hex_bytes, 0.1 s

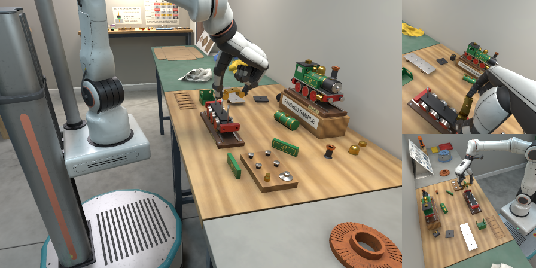R 101 251 719, -9 97 22, 92 0 39, 45, tips 22 18 177, 21 104 178, 9 65 89, -14 61 79, -31 59 72. Base. Camera 1260, 0 48 88, 100 -1 0

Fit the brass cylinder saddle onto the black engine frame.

7C87C48677E77F28C1C84800800800800800800800800800800800800800800800800800800
